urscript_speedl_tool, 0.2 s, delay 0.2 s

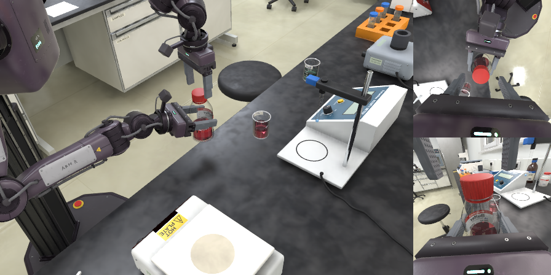R -43 659 837, 86 26 45, 46 0 -89, 69. L -56 554 833, 0 100 0, -57 0 83, 77. Camera 766, -4 66 75, 100 6 0

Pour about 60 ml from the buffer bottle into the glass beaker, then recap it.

speedl(in_tool([-0.049, 0.128, -0.160, -0.49, -0.01, 0.14]), a=5) # right
rq_move(119) # right
speedl(in_tool([0.002, 0.002, -0.077, 0.00, 0.00, 0.00]), a=5) # left
rq_move(76) # left
